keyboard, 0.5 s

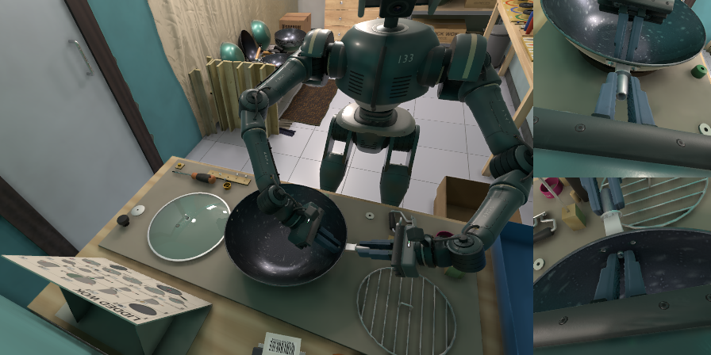R 112 667 413, 73 61 -30, -41 5 -91, 8. L 180 643 384, -84 42 35, 39 0 92, 14. Base. Camera 748, -7 69 72, 100 10 0

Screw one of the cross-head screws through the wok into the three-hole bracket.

R> d2 r1 w2 i27 e15 l12 x3 L> x14
